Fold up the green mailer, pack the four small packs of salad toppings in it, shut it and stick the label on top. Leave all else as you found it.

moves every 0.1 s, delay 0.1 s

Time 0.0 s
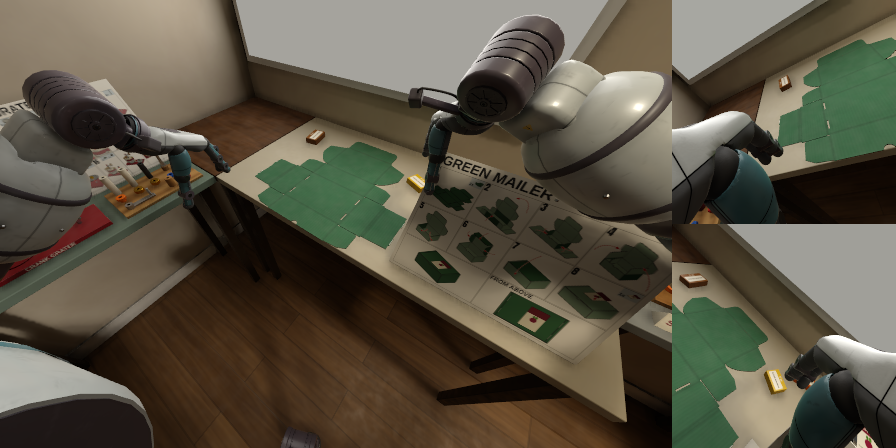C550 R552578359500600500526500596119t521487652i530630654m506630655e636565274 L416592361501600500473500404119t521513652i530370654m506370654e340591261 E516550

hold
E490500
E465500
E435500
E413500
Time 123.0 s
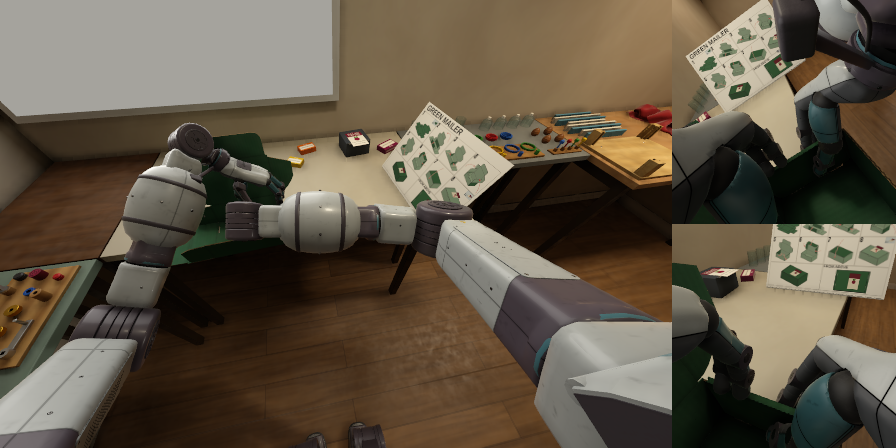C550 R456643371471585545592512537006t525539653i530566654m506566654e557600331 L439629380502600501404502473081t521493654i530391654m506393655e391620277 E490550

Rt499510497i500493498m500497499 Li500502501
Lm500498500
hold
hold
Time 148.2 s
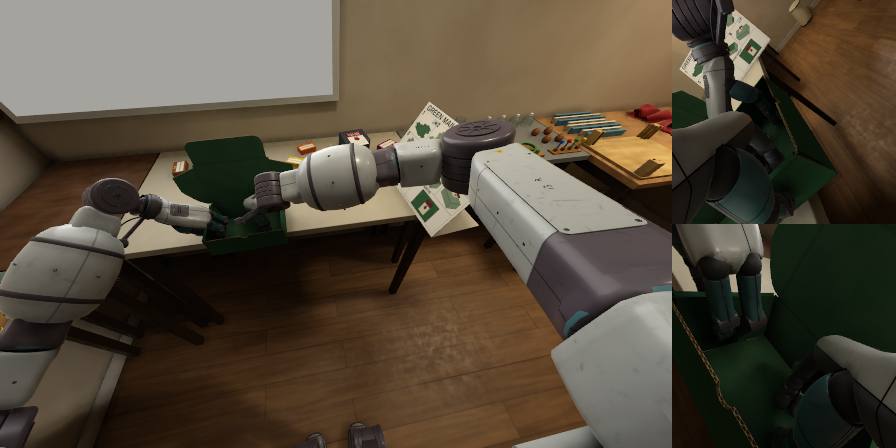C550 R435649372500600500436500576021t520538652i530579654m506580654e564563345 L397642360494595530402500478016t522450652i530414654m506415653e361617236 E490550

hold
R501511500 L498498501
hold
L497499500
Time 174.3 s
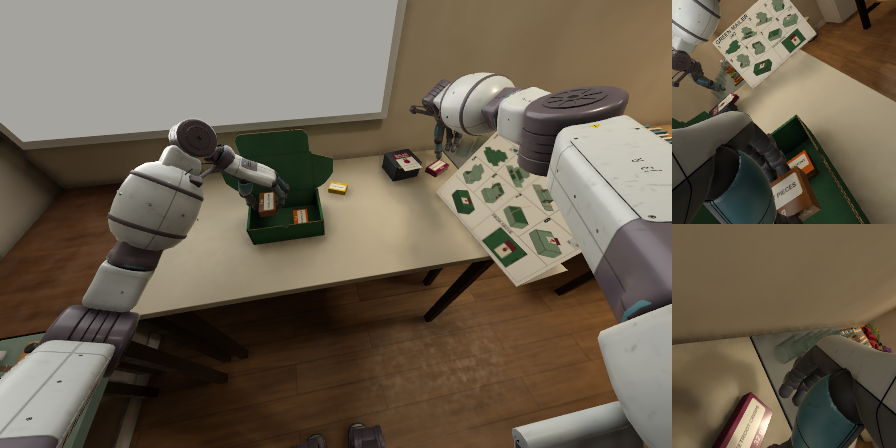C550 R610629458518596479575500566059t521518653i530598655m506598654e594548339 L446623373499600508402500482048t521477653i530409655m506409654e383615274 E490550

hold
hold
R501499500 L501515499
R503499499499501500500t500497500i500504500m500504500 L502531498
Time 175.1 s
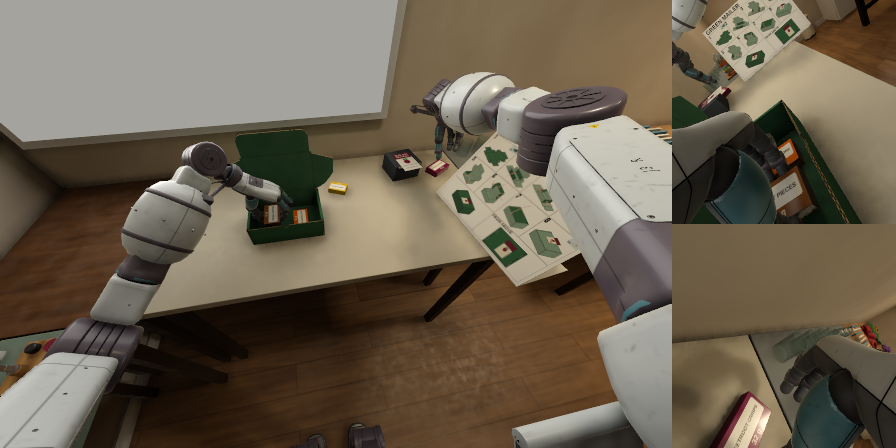C550 R611629457518596478576500565077t521510653i530607655m506607654e593548340 L446638373499600508402500482048t521477653i530409655m506409654e384620270 E490550

R499516501t500489500i500510500m500510500 L500523499
R497531502500501500500t500489500i500510500m500510500 L500515500
R497539501t501490500i500507500m500510500 L500508501
R499537501i500506500 L500503501
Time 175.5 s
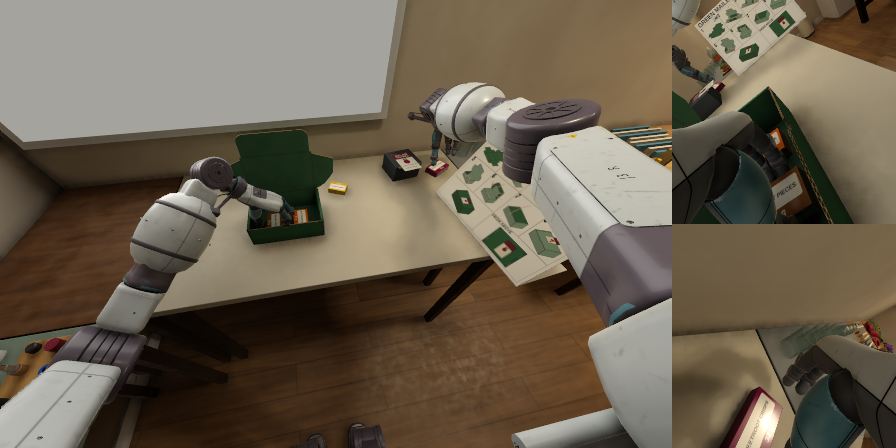C550 R610638458518596478576501564106t521495653i530621655m505621655e589553341 L446647373499600508402500482048t521477653i530409655m506409654e385623267 E490550

R501529500
R500521500
R500510501501500500500
Lm500502500
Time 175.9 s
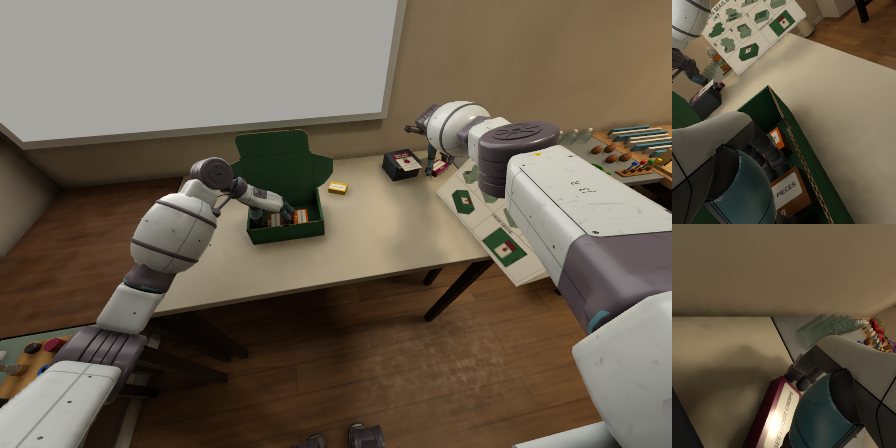C550 R610649458518596478577501564114t522491653i530625655m505625654e582562341 L446647373499600509402500482048t522477653i530409655m506409654e385623267 E490550

hold
hold
hold
hold
R501500500
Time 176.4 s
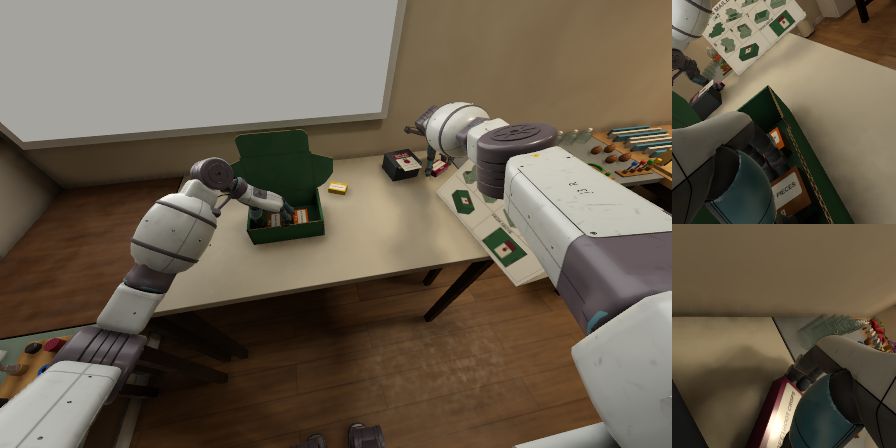C550 R610649458518596479577500564114t522491653i530625655m505625654e582563341 L446647373499600509402501482048t522477653i530409655m506409655e385623267 E490550

hold
R501500500
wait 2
R500500500t500503500i500497500m500497500 Lt500496500i500502500m500501500
Rt500504500i500496500m500495500 Lt500501500i500501500m500501500
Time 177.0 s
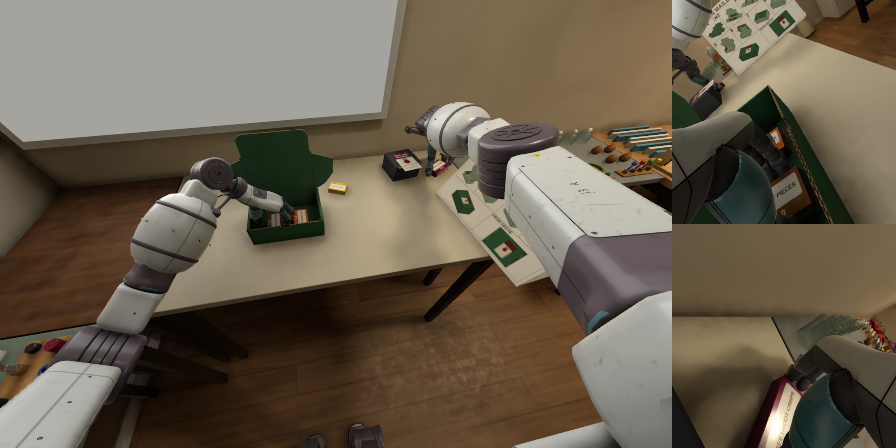C550 R610649458518596479577500564114t522491653i530625655m505625654e582563341 L446647373499600509402501482048t522477653i530409655m506409655e385623267 E490550

Rt499504500i500496500m500495500 Li500499500m500499500
Rt499504500i500496500m500495500
Rt500504500i500495500m500495500 Lt500501500i500499500m500498500
Rt500504500i500495500m500495500 Li500498500m500498500
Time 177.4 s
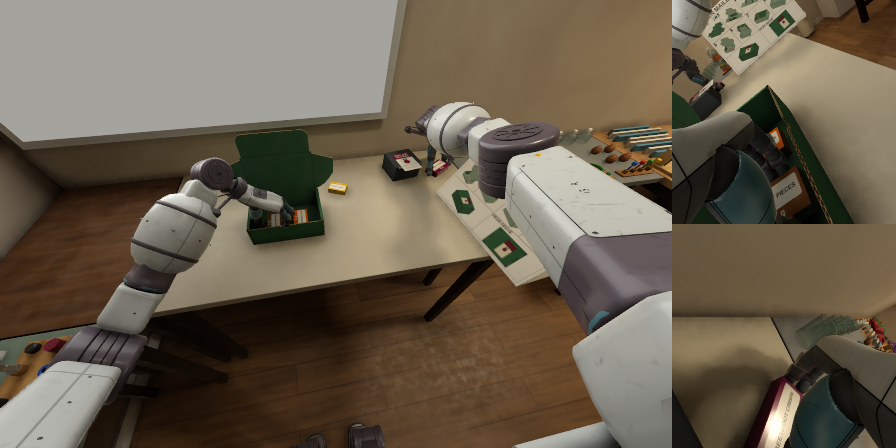C550 R610649458518596479577500564104t521496654i530622655m505620654e582562341 L446647373499600509402500482051t521479653i530408655m506408655e385623267 E490550

Rt500504500i500494500m500495500 Lt500505500i500495500m500495500
Rt500504500i500494500m500495500 Lt500504500i500494500m500495500
Rt500504500i500493500m500495500 Lt500502500i500496500
Rt500498500i501493501m501500500 Lt500499500
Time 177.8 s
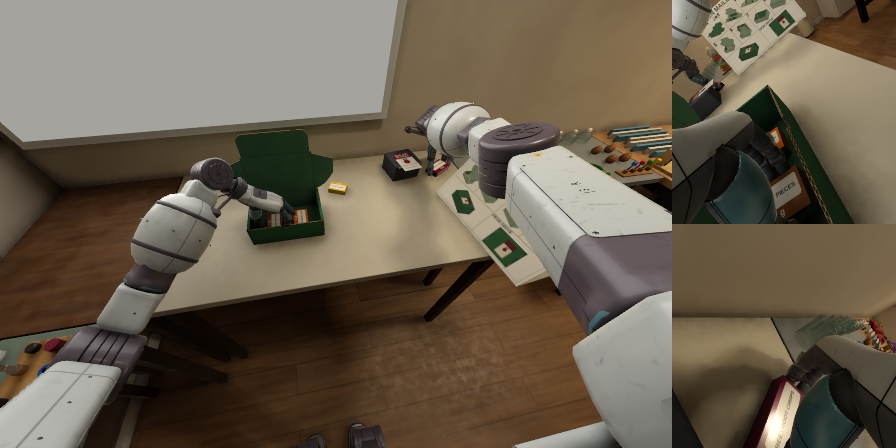C550 R610649458518596479577500564094t522501653i529617654m505614654e582562341 L446647373499600509402500482059t521483653i530403655m506403655e385623267 E490550

Ri501493501m500501500
Ri501493501
Ri500495500
Ri500495500
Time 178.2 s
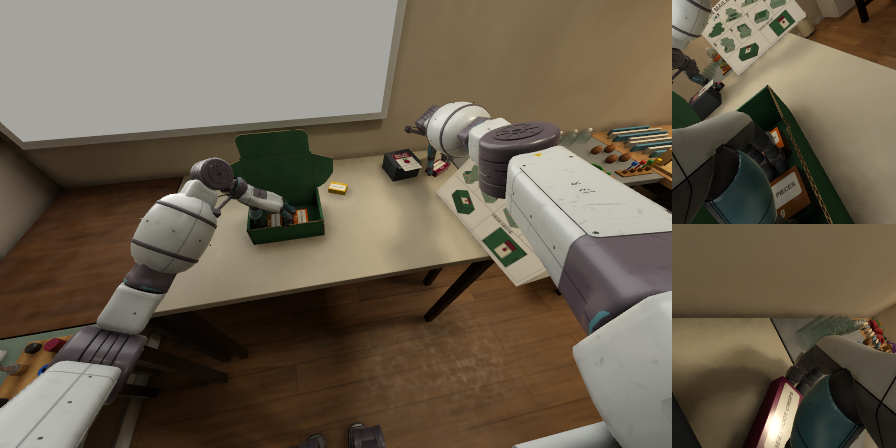C550 R610649458518596479577499564094t522499653i530612655m506614654e582562341 L446647373499600509402500482060t521482653i530402655m506402655e385623267 E490550

Rt500503500i500499500m500499500
Rt500507501i500497501m500497500
R499492498499499501500t500508501i500496501 L500490500
R498474496499498501500i501494501m500497500e529472496 L501473501
R497463492500494501500i500494500 L502460501
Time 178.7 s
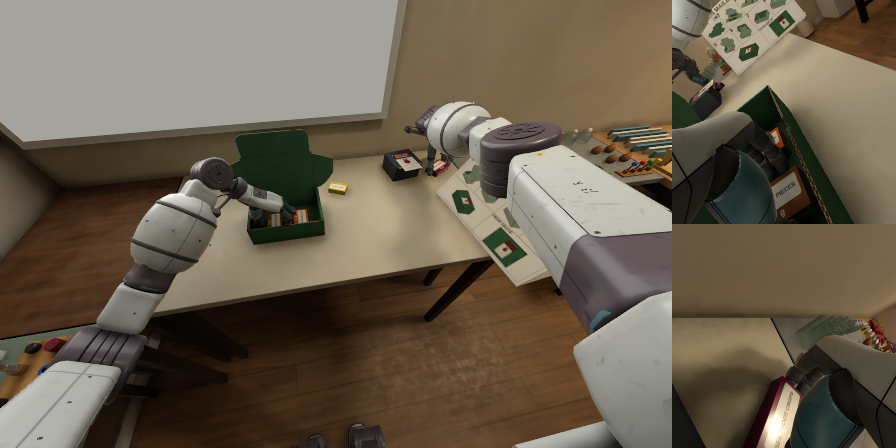C550 R610648458518596479576500565091t522501654i529612655m506613655e584561341 L447646372499600508402500482060t521482653i530402655m506402655e385623267 E490550

R493467485500489501500 L502459499
R490477479499485500500 L501463498
R487478476499482500500i500496500 L500460500
R484477471499477501500e555472469 L499453501
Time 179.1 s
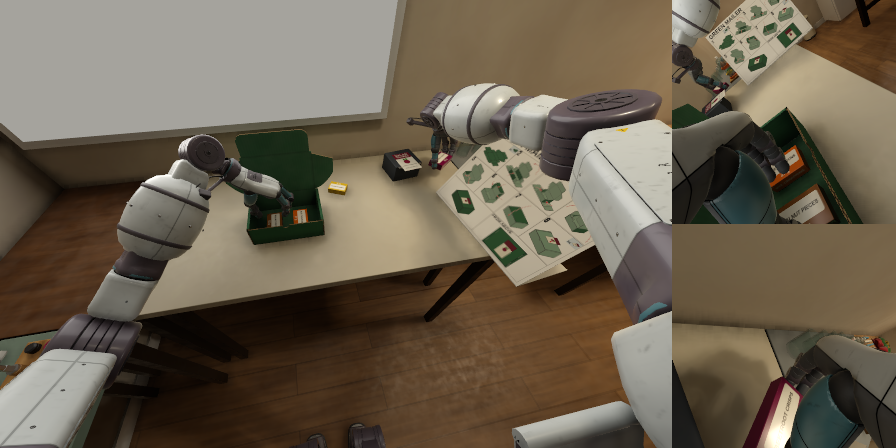C550 R607635453522596482566499575090t521501654i530611655m506612655e604546335 L447629373499600509402500482060t521482653i530402655m506402655e383618272 E490550

R481475464499473502500e556472464 L495448501501502499500
R478473457500468501500e557476457 L480448501505507497500
R476471452500464501500e556481452 L463453501510513494500
R474471450499463501500 L448464502514518492500
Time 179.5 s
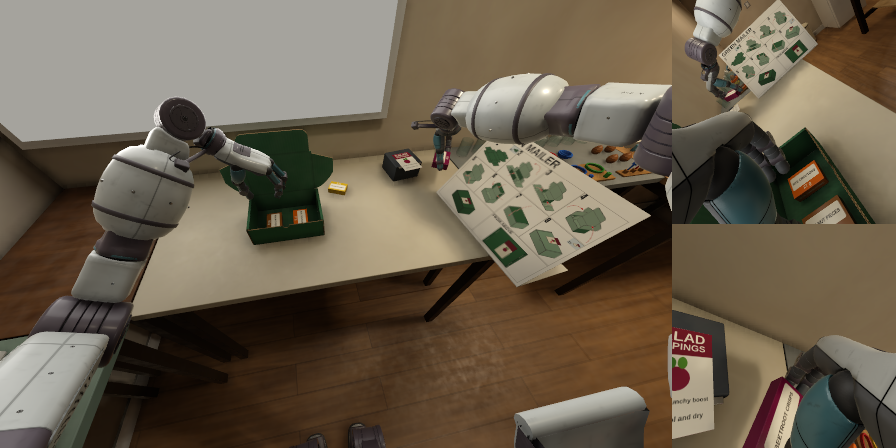C550 R600625438527596491533499595090t521501654i530611655m506612655e627535320 L443608373501599512401503487060t521482653i530402655m506402655e380610278 E490550

R473473450498463501500 L438476503517521490500
R472475452499462501500 L433483505518523489500e483493489
R471476453499462502500 L433485506519524489500e478484491
R470477453499463502500 L434486506519524490500e470471492
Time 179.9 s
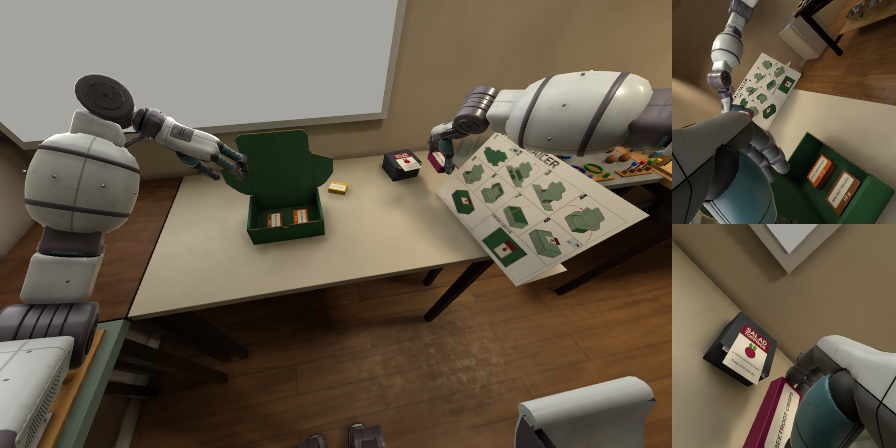C550 R589613418529596507478500598090t521501654i530611655m506612655e647531300 L420595375522592532403516518060t521482653i530402655m506402655e372605274 E490550

R467478454499463501500 L439486505517521491500e468463493
R459481456499463501500 L463493503510512494500e480474496
R451485459499463501500 L487498501
R446490464499465501500 L500502501
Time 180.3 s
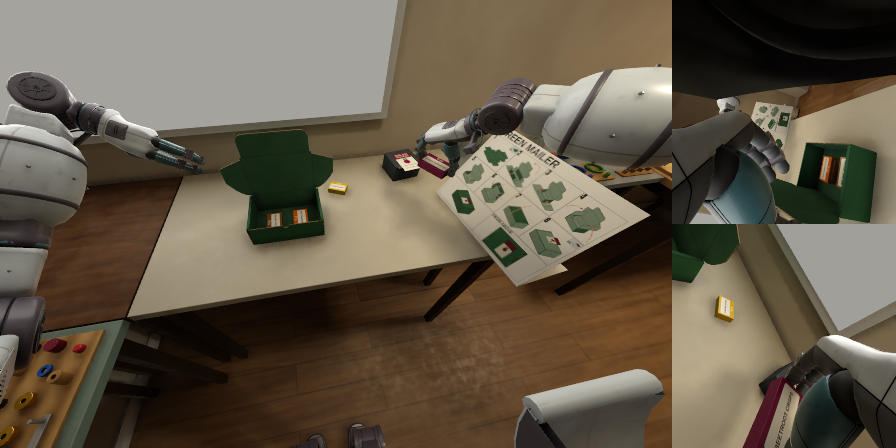C550 R574605399521596520431500572090t521501654i530611655m506612655e656531287 L398589377545579543415521549060t521482653i530402655m506402655e361593271 E490550

R443494469498468501500e491494514
R437498475498471501500e484490525
R433501481499475501500e476491535
R431509487499480500500e470495542 L499504500
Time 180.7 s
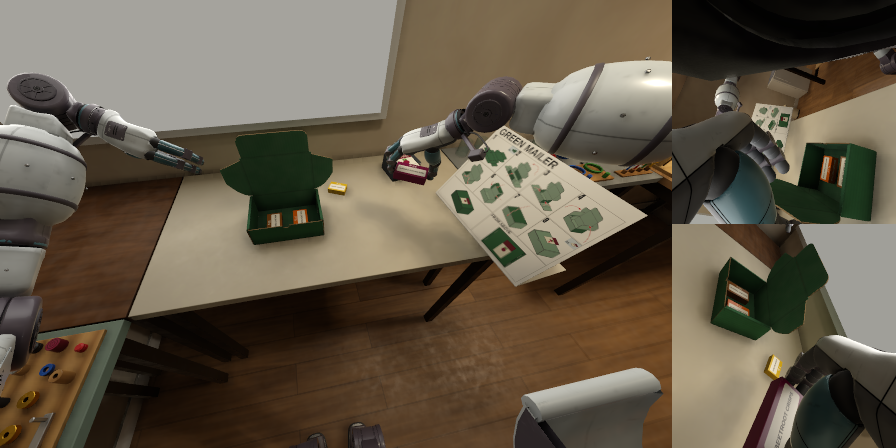C550 R549602386510596527406500533090t521501654i530611655m506612655e653530292 L397589378544579543415520549060t521482653i530402655m506402655e360593271 E490550

R431511493500484501500e464496545
R432513497500487501500e459497546
R433516499499489501500e457501545
R433518501499491501500e453502544
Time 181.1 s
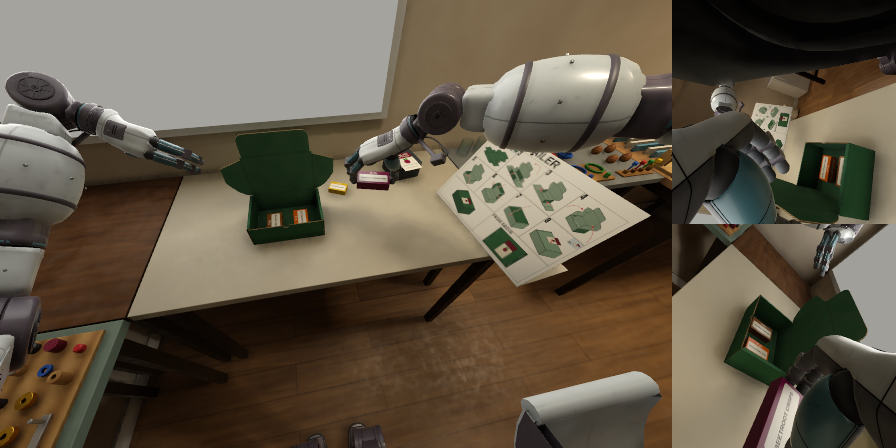C550 R521606382503596528400501508090t521501654i530611655m506612655e639527309 L398589377544579543415521549060t521482653i530402655m506402655e361593271 E490550

R433519504500492501500e449503542
R432518506501493501500e447504539
R433520505501493500500e444509537
R433520505501493500500e443512533
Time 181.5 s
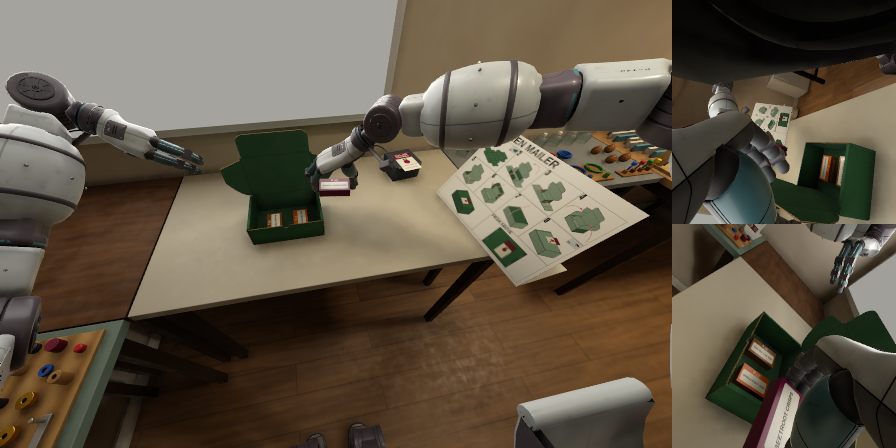C550 R492614383499596527400501496090t521501654i530611655m506612655e617528328 L397589378544579543415521549060t521482653i530402655m506402655e361593271 E490550

R434518506500494501500e442514529
R433518506500494501500e441515525
R440518505501494501500e446517520
R463511503501496501500e467511511
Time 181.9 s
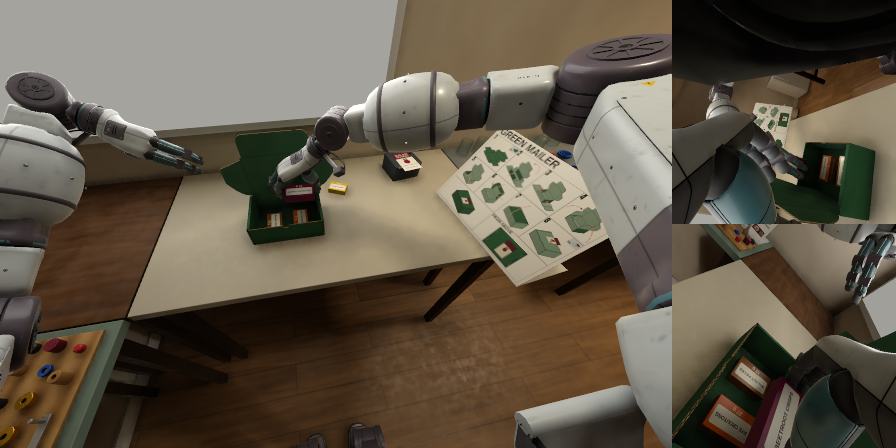C550 R464622385497596526401501486090t521501654i530611655m506612655e592533340 L398590377544579543415521549060t521482653i530402655m506402655e360593271 E490550

R488503502
hold
R502498500
hold
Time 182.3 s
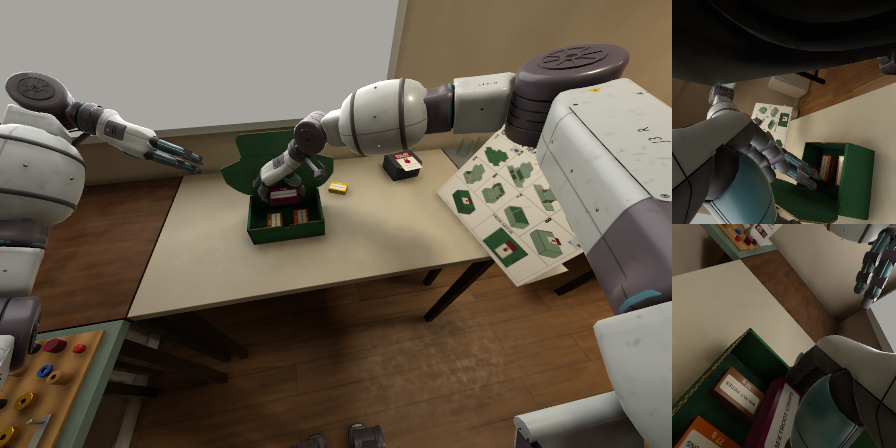C550 R455624385496596527401501483090t521501654i530611655m506612655e583536343 L398589377544579543415521549060t521482653i530402655m506402655e361593270 E490550

hold
R498501501 L498502500
L498501500
hold
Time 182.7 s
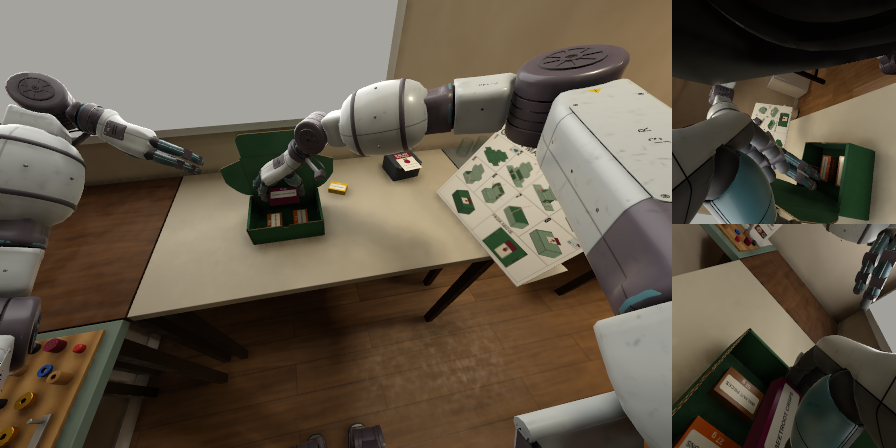C550 R454624385495596527401500483090t521501654i530611655m506612655e583536343 L397590377544579543415521549060t521482653i530402655m506402655e361593270 E490550

hold
hold
R499503501
R499516501
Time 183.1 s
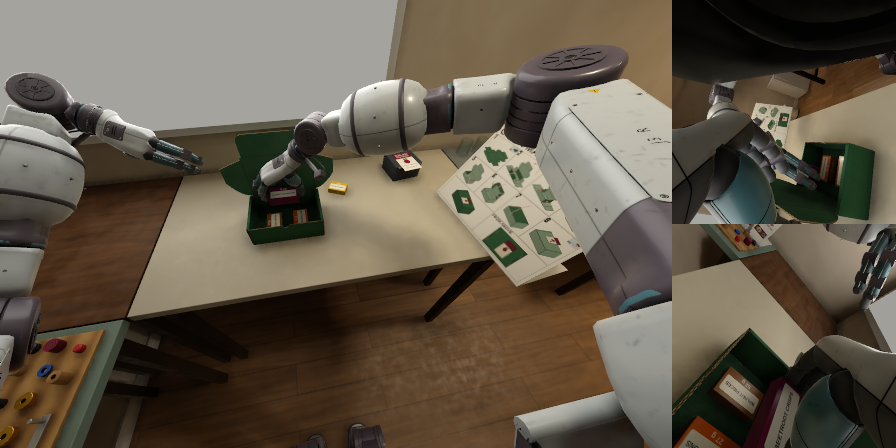C550 R454624386495596527401500483090t521501654i530611655m506612655e583536343 L397589377544579543415521549060t521482653i530402655m506402655e360593271 E490550

R500529501
R501535501500501500500e493517502
R500532501e494513501
R500524499
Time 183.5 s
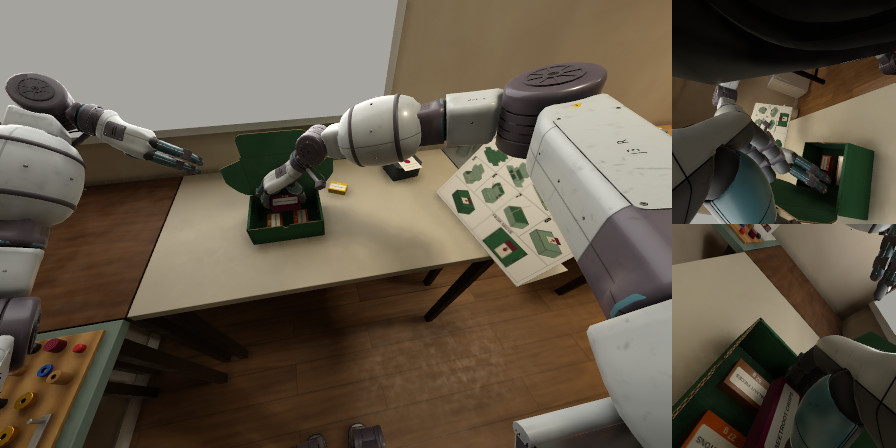C550 R454634386496596527401500483090t521501654i530611655m506612655e581542343 L397590377544579543415521549060t521482653i530402655m506402655e360593270 E490550

R501516499
R500507500
R500503500
hold
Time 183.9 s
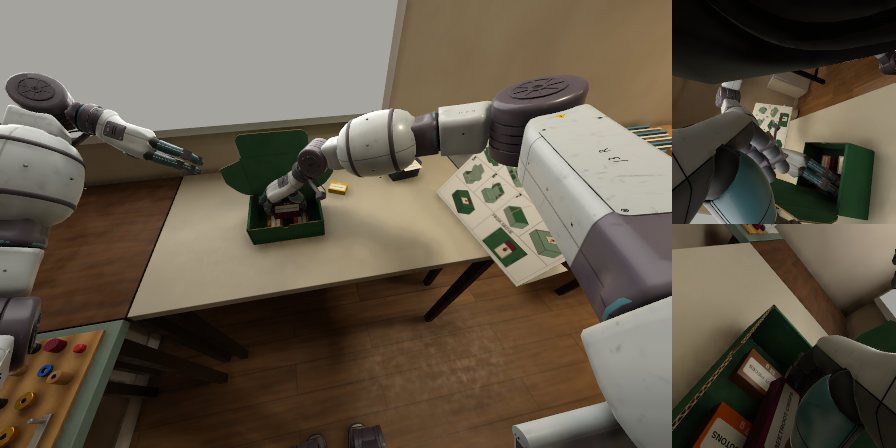C550 R454642386496596527401500484090t521501654i530611655m506612655e580546344 L397590377544579543415521549060t521482653i530402655m506402655e360593271 E490550

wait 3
Rt501503500i500498500m500499500
Rt501500500i500499500m500499500
Rt500499500i500501500m500501500
hold
Rt500499500i500501500m500502500
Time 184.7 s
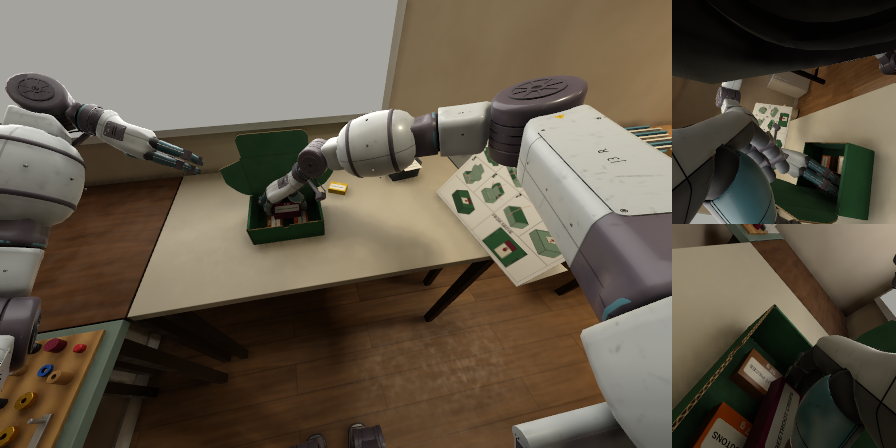C550 R454642386496596527401500484093t521499653i530612655m506612655e580546344 L397590377544579543415521549060t521482653i530402655m506402655e361593270 E490550

Ri500502500m500502500
Rt500495500i500506500m500505500
Ri500509500m500507500
hold
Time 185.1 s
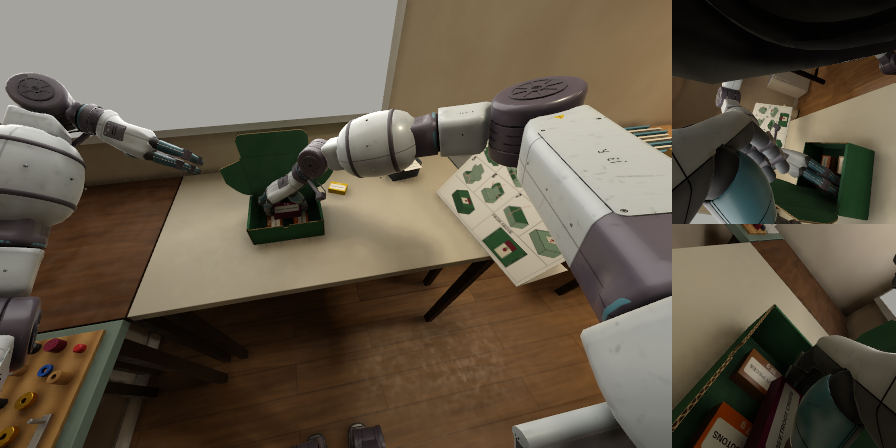C550 R454642386496596527401500484101t521495653i530617655m506616655e580546344 L397590377544579543415521549060t521482653i530402655m506402655e360593270 E490550

Ri500502500
R499489500t500501500
R499470500t500502500
R499452500e506472499
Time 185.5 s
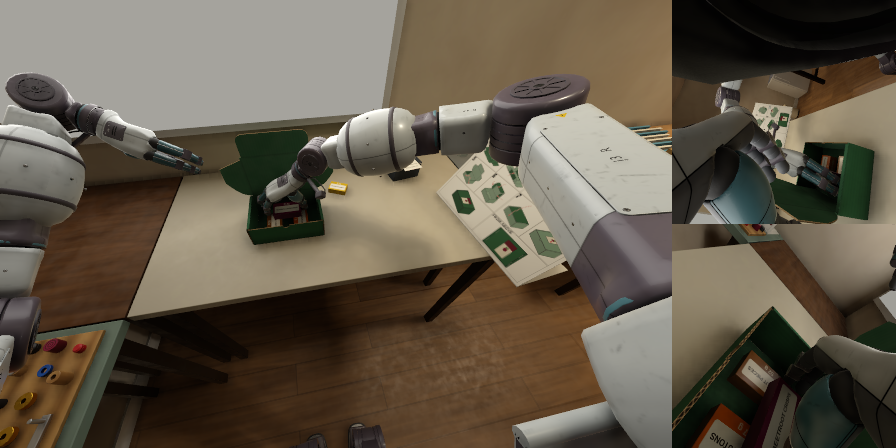C550 R454639386496596527401500484106t521494653i530621655m506620655e580545344 L397590377544579543415521549060t521482653i530402655m506402655e360593270 E490550

R499443500e507466498
R499438499e507467497
R500436499e508469496
R500434500e505468496
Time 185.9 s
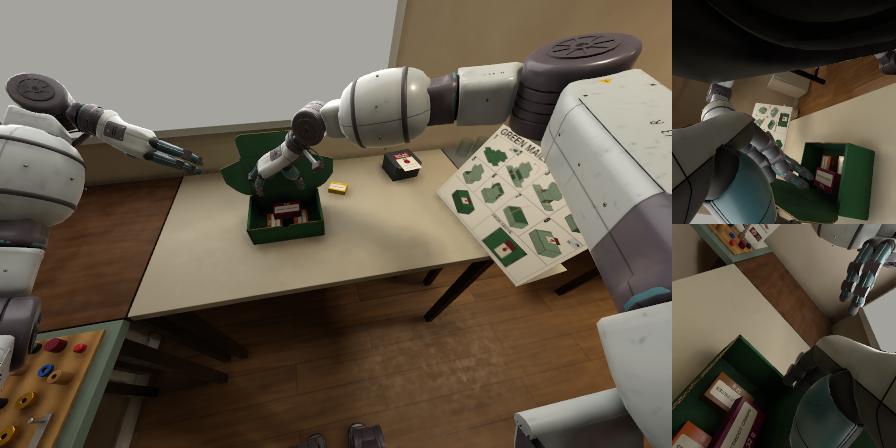C550 R454615386495596528401500484105t521496653i530621655m506620655e584533343 L397590377544579543415521549060t521482653i530402655m506402655e361593271 E490550

R500435501e505470495
R500434501e503471495
R500434501e502471494
R504436503e503471493
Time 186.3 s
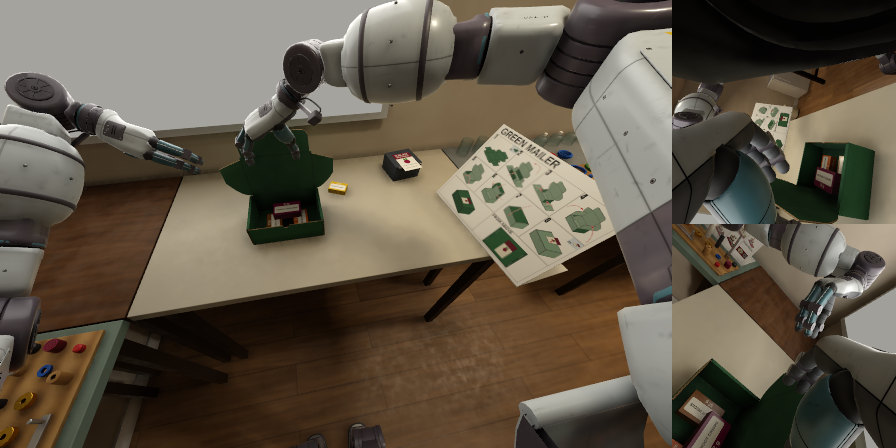C550 R454586386495596528401500484105t521496653i530621655m506620655e586519340 L397590377544579543415521549060t521482653i530402655m506402655e360593270 E490550

R509436508499502500500
R521449517497506500500
R534465529496510500500e517489491
R544488537496513500500e520497492
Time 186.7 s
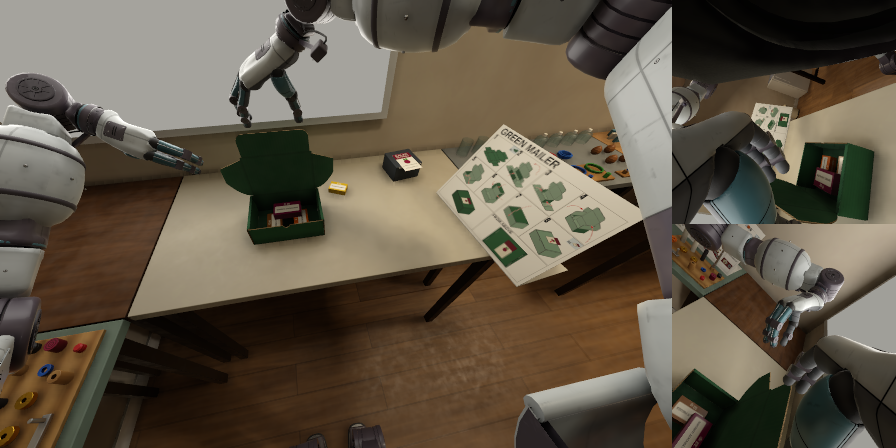C550 R460562391497597525401500489105t521496653i530621655m506620655e589509338 L397590377544579543415521549060t521482653i530402655m506402655e361593271 E490550

R546511538496513500500e521507494
R542532534496511500500e519517497
R534546528496510500500e515521499
R526554523497508500500e511523500
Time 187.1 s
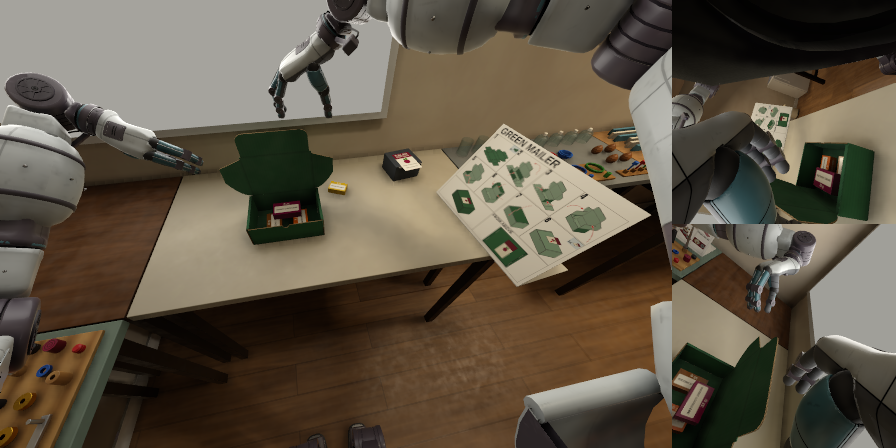C550 R478569405500598519400499507105t521496653i530621655m506620655e597511335 L397589377544579543415521549060t521482653i530402655m506402655e360593270 E490550

R522559519498506500500e507526502
R520560516499506500500e506527502
R520561515499506499500e505528502
R520561516499506500500e503529502
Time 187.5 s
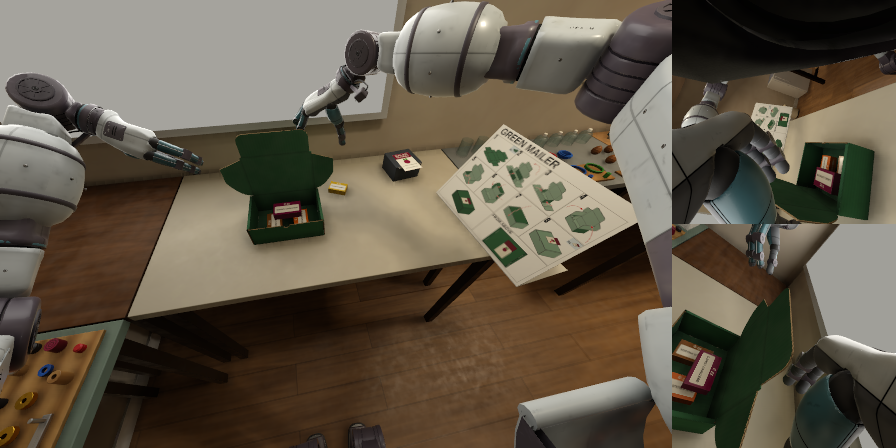C550 R488594413502599515401500517105t521496653i530621655m506620655e601523336 L397590377544579543415521549060t521482653i530402655m506402655e360593271 E490550

R520561517499505500500e501529502
R520559517499505500500e499529502
R520562515498506500500e498532502
R515547512499505500500e498525501
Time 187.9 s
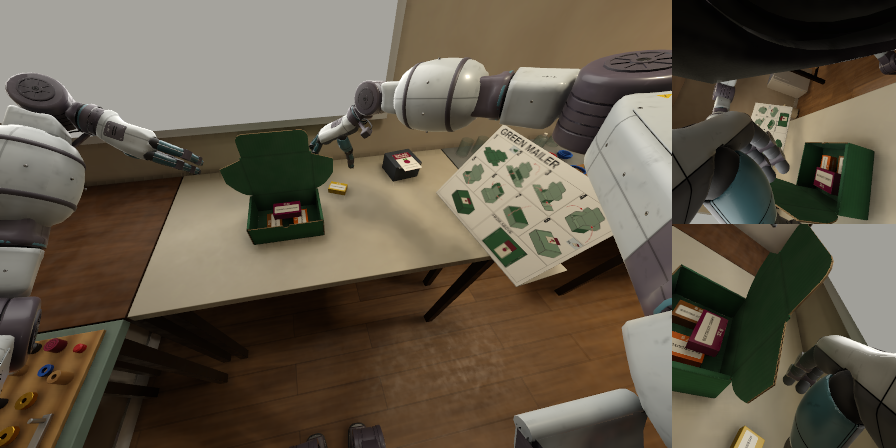C550 R496620420503599512403500524105t521496653i530621655m506620655e601535337 L397590377544579543415521549060t521482653i530402655m506402655e360593271 E490550

R508523506e499512501
Re500501500
hold
R499499499
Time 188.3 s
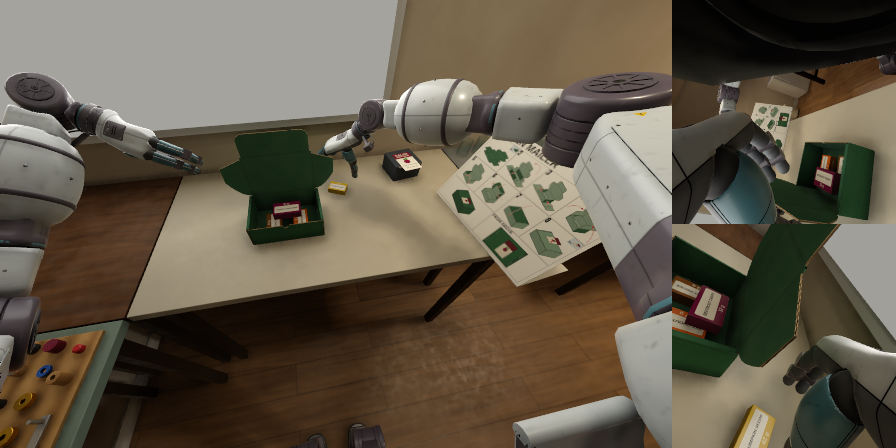C550 R499629422504599512404500528105t521496653i530621655m506620655e601542337 L397590377544579543415521549060t521482653i530402655m506402655e360593270 E490550

R499510501500499500500t500503500i500497500m500497500
R500527504t500504500i500495500m500495500
R500538504500499500500t500504500i500495500m500495500e491522503
R500539502500499500500t500504500i500495500m500495500e491521502
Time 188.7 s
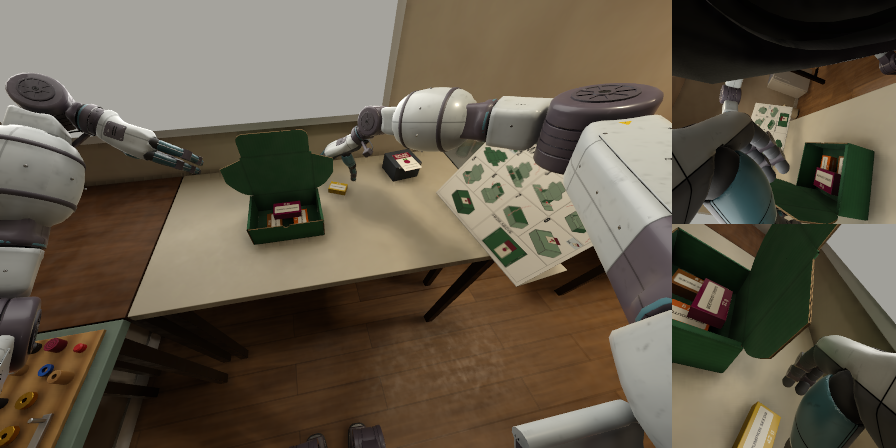C550 R499636423504599512404500527097t521499653i530616655m506617655e600545337 L397590377544579543415521549060t521482653i530402655m506402655e360593271 E490550

R500531501t500501500i500499500m500499500e493517501
R500523500t500504500i500497500m500498500e495513501
R500514499t500501500i500499500m500499500
R500506500t500502500i500498500
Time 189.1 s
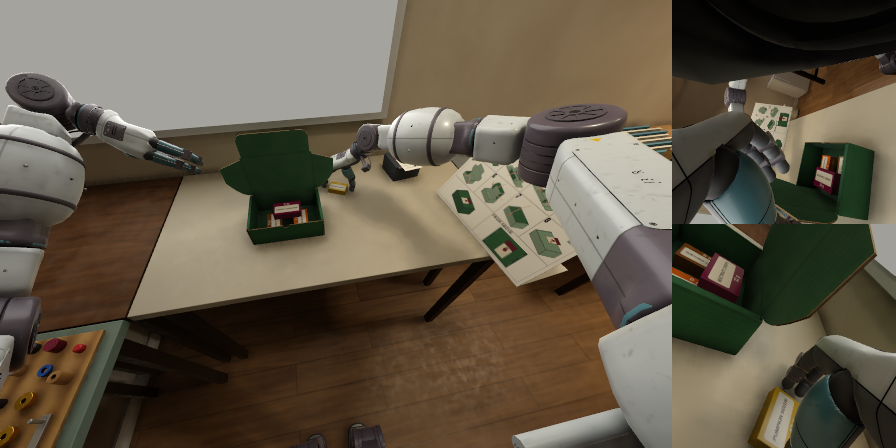C550 R499648424504599512403500526090t522503654i530613655m506614655e596553338 L397590377544579543415521549060t521482653i530402655m506402655e360593270 E490550

Rt500500499i500501500
hold
Rt500499500
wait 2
R501499499
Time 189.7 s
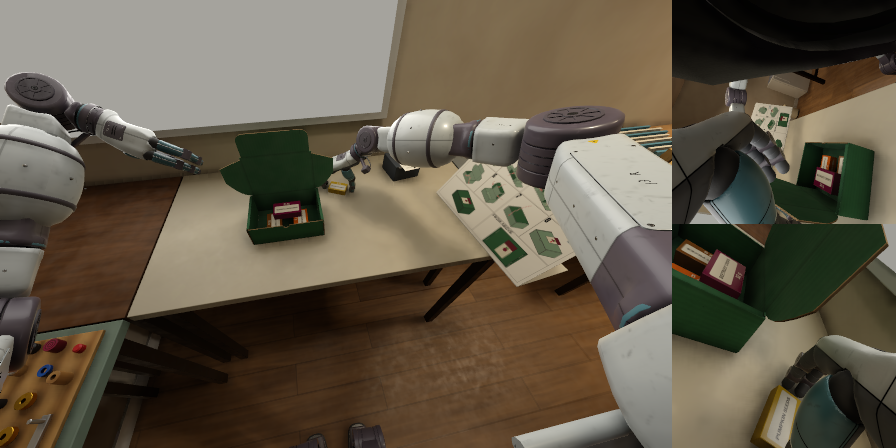C550 R499649424503599512403500526090t522503653i530613655m506613655e596554338 L397589377544579543415521549060t521482653i530402655m506402655e360593270 E490550

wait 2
R500500500
hold
Rt500502500i500499500m500498500
Rt500505500i500495500m500495500
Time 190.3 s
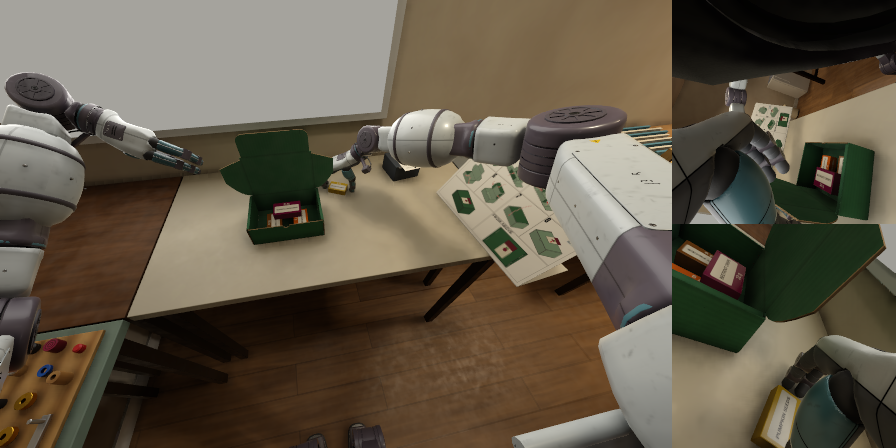C550 R500649423503599512403500526090t522503653i530613655m506613655e597553338 L397589377544579543415521549060t521482653i530402655m506402655e360593270 E490550

Rm500495500
Rt500505500i500495500m500495500
Rt500504500i500495500m500495500
Rt500504500i500495500m500495500
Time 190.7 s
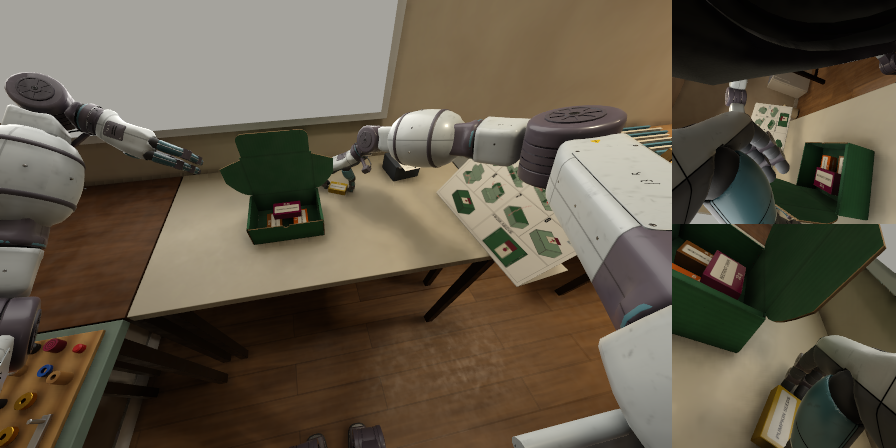C550 R500649423503599512403500526078t522508653i530607655m506607655e597553338 L397589377544579543415521549060t521482653i530402655m506402655e360593270 E490550

Rt500504500i500495500m500495500
Rt500504500i500495500m500495500
Rt500504500i500495500m500495500
Rt499500500i500495500m500495500
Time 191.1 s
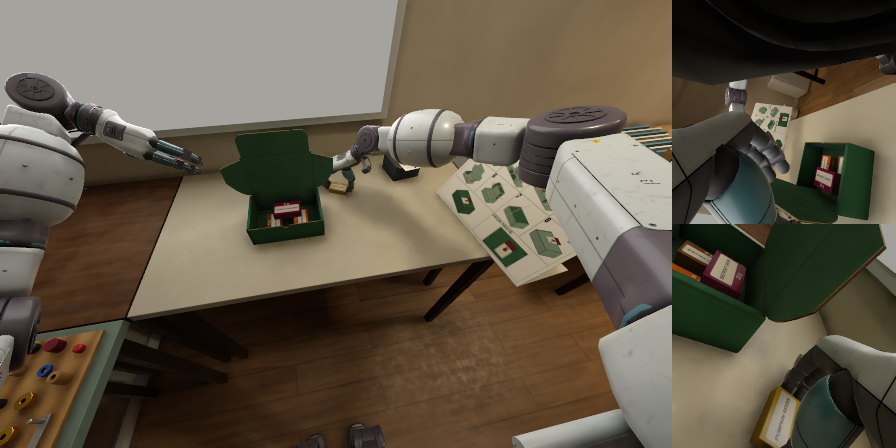C550 R500649423504599512403500526068t522512653i529601655m506601655e597553338 L397589377544579543415521549060t521482653i530402655m506402655e360593270 E490550

Rt500502500i500499500m500500499
Rt500507500i500498500m500500499
R500497500t500509500
R500481500i500496500m500497500
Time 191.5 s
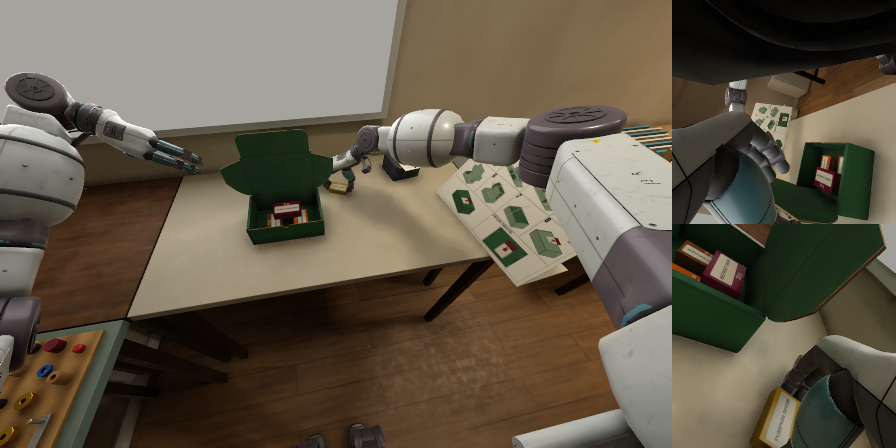C550 R500649423504599512403500526067t522513653i529600655m506601654e597553338 L397589377544579543415521549060t521482653i530402655m506402655e360593270 E490550

R500463500
R500452500m500496500e508472499
R500451499e507471499
R500443500e507470498
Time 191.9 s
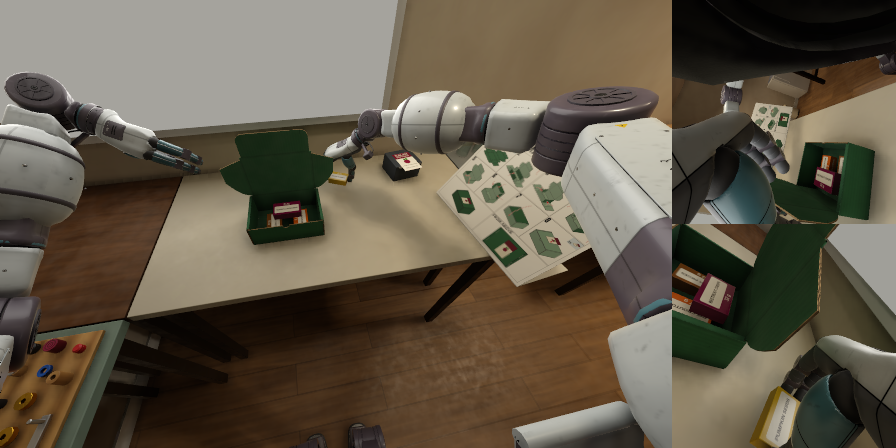C550 R500633423503599512403500526066t521514653i529600655m506600654e599546337 L397589377544579543415521549060t521482653i530402655m506402655e360593270 E490550

R500437500e507469497
R500431501e506467496
R500433500e504468496
R500432500e502470497
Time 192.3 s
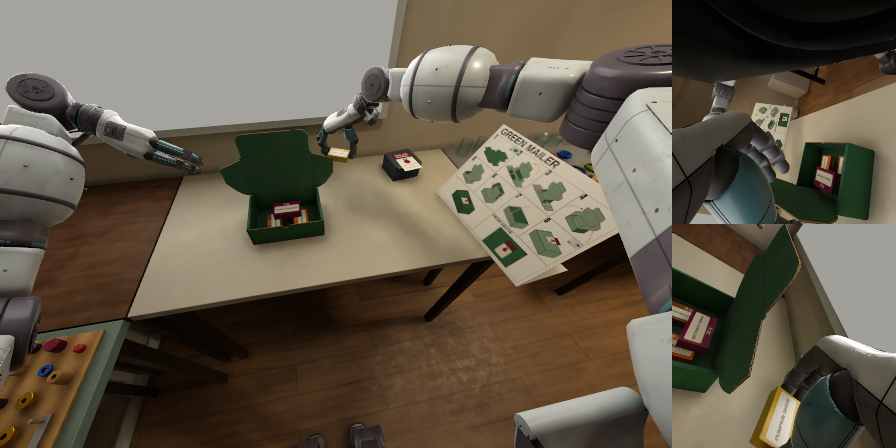C550 R500607424504599512403500526066t521514654i529600655m506600655e603533336 L397590377544579543415521549060t521482653i530402655m506402655e360593271 E490550

R499432499e501470496
R498432498e499470496
R495432495500499500500e497469496
R487441484499496500500e495473497
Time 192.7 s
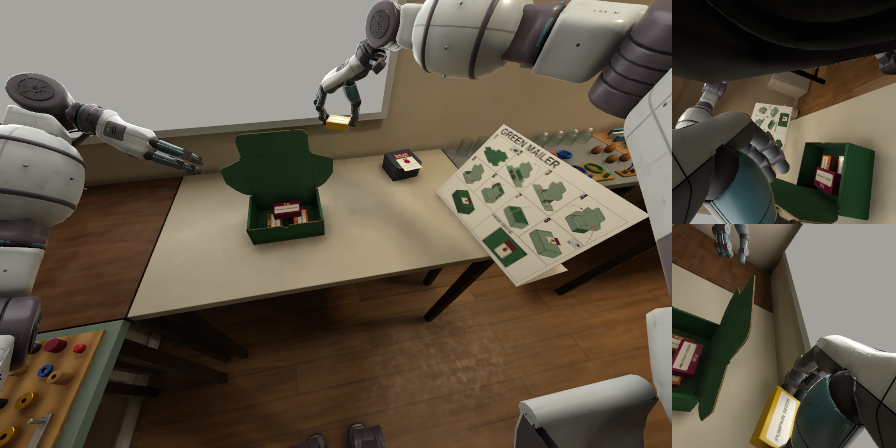C550 R499577423503599512403500526066t521514654i529600655m506600655e604520334 L397590377544579543415521549060t521482653i530402655m506402655e360593270 E490550

R477451471499493500500e494477498
R467467459500490500500e495482498
R461483452500489500500e495488499
R458496448500488500500e492493502
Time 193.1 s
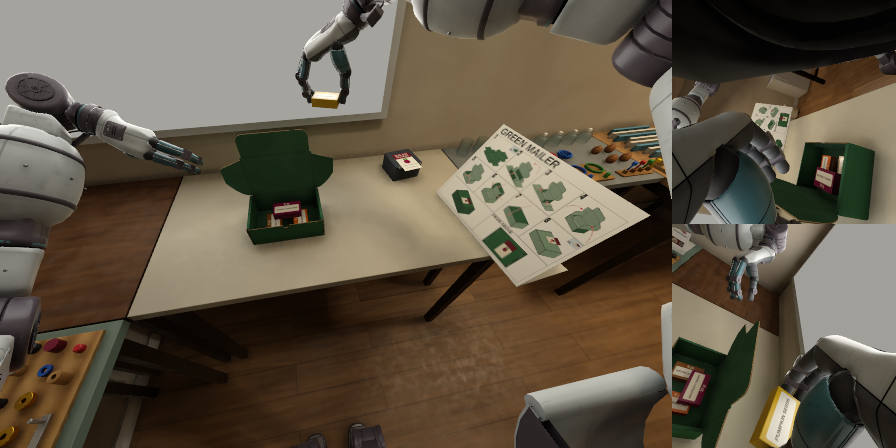C550 R488559409502599513401500515066t521514654i529600655m506600655e602510333 L397590377544579543415521549060t521482653i530402655m506402655e361593271 E490550

R458500447499488500500e489496504
R458502447499487500500e486496505
R458504448499488500500
R461517451499489500500t501507500
